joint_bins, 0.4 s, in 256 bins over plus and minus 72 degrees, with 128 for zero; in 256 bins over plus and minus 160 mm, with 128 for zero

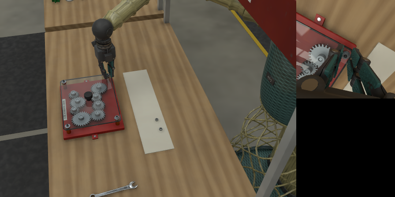R joints 102 49 72 90 99 81 117, 822 -319 77, 0 1 -100, -98 -22 0, 20. Torso joints 621. Base. Camera 904 879 1090, -16 -69 -71, -98 22 0

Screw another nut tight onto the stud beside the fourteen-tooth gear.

130 126 129 139 128 129 91 50 128 128 128 128
